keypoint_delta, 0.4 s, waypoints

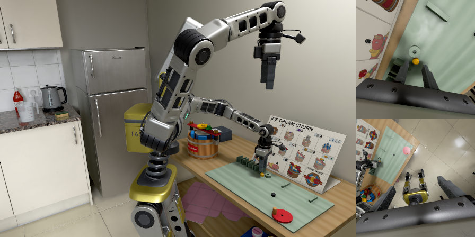R 283 137 804, 0 100 0, -18 0 -98, 110. L 433 656 1178, 0 100 0, -65 0 -76, 35. Base. Camera 712, -1 30 95, 100 2 0

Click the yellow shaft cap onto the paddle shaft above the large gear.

R500500500 L498535501 B500500500
